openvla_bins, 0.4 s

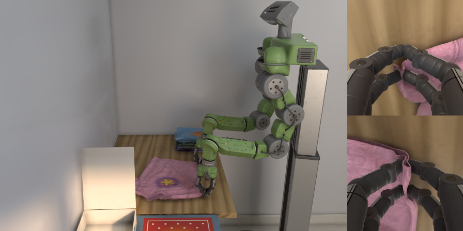R 148 264 1873, -21 91 36, 97 25 -5, 0, tips 20 -6 148, 18 9 148, -18 8 148, -18 -6 148. L 148 368 1577, -9 93 35, -99 -13 9, 0, tips 19 3 147, 18 -6 148, -18 -11 145, -18 4 146. Base. Camera 910, -1 -94 -33

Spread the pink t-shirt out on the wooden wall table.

136 137 128 128 135 138 0 128 128 128 128 128 128 128 128 128 128 128 128 137 138 127 127 135 127 0 128 128 128 128 128 128 128 128 128 128 128 128 128 128 128
